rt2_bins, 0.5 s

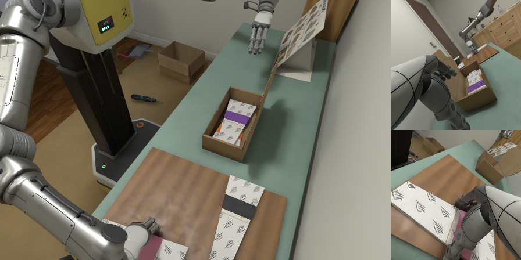R 553 -552 822, 0 1 -100, -3 100 1, 104, tips 8 -12 132, 25 114 134, 6 115 134, -11 115 130. L 595 261 1003, 8 -41 -91, -16 89 -42, 104, tips 9 11 133, 25 -111 135, 6 -113 134, -11 -114 131. Base. Camera 771 -633 1525, -29 58 -76, 90 44 0

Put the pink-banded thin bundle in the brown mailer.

0 128 128 128 128 128 128 40 130 138 129 128 117 129 128 118 128 128 119 129 128 128 128 128 128 128 0 128 128 128 128 128 128 128 128 128 128 128 128 128 128 128
